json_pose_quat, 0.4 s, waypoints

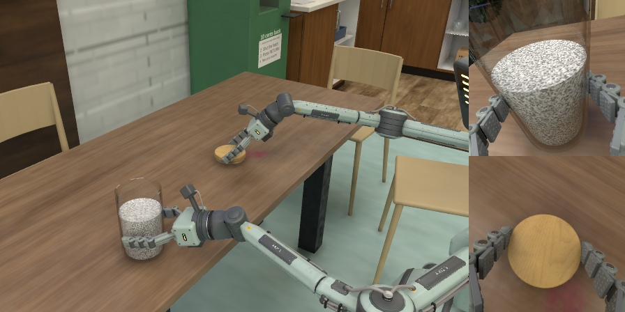R 847 32 23, 64 27 -72, 40 -92 1, 97. L 757 524 61, 93 27 -26, 28 -96 0, 97. Camera 114 1102 685, 49 -74 -46, -83 -56 1
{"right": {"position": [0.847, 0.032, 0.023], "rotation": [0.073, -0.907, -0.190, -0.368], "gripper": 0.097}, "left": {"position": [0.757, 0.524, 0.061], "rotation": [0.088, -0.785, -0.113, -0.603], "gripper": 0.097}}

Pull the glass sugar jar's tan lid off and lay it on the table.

{"right": {"position": [0.847, 0.032, 0.021], "gripper": 0.116}, "left": {"position": [0.757, 0.523, 0.059], "rotation": [0.088, -0.785, -0.113, -0.602], "gripper": 0.116}}
